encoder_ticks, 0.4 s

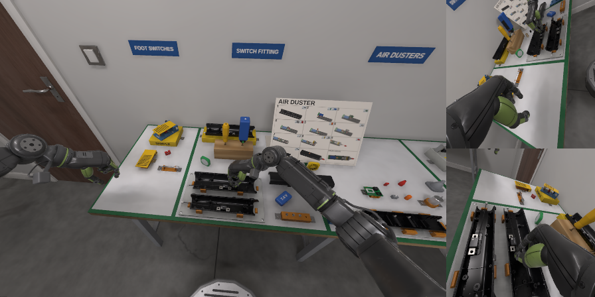R joints 44 20 -51 79 70 -64 -18, 494 -9 45, -21 14 -97, 52 86 1, 0, tips 15 42 124, 16 56 126, 7 44 65, -10 42 58, -21 41 53. L joints 32 85 -43 91 116 -55 -57, 421 442 141, 0 0 -100, -65 76 0, 18, tips 15 -24 124, 15 -70 125, 6 -43 74, -10 -40 66, -22 -39 60. Torso joints 465. Base. Camera 104 8 637, 71 5 -70, 7 -100 0
2549,2281,1464,2945,2840,1321,1843,0,15,42,124,16,56,126,7,44,65,-10,42,58,-21,41,53,2413,3012,1558,3085,3368,1417,1398,18,15,-24,124,15,-70,125,6,-43,74,-10,-40,66,-22,-39,60,465,0,0,2048

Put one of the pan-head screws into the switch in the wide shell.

2567,2289,1472,2976,2843,1293,1873,0,16,45,123,16,51,125,7,44,67,-10,41,59,-21,40,53,2413,3011,1558,3084,3367,1416,1398,18,15,-23,124,15,-70,125,6,-43,74,-10,-40,66,-22,-39,60,465,0,0,2048
